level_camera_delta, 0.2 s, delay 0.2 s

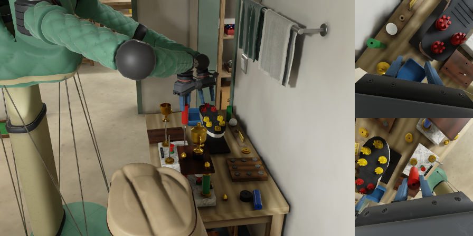R 31 703 1448, 0 100 -1, -60 0 -80, 29. L 162 826 1779, 18 94 -30, -83 -2 -56, 58. Base. Camera 980, 0 46 89, 100 0 0

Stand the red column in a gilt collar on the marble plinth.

R501503501500500500490 L591526500506492500500 B500500500
